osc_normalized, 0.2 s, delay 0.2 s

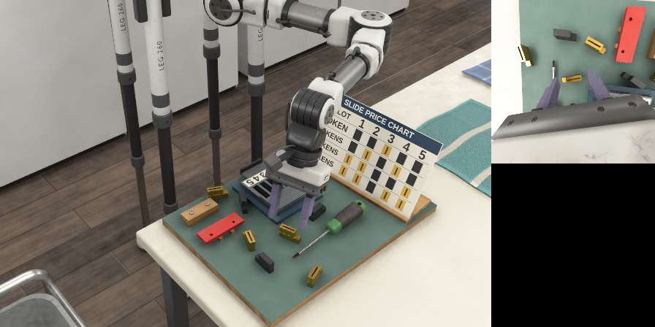R 784 -194 74, 14 -29 -95, -89 -45 0, 53. Camera 1483 -721 915, -66 41 -63, 52 85 0

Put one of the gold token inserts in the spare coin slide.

[0.001, 0.001, -0.042, 0.000, 0.000, 0.000, 0.03]
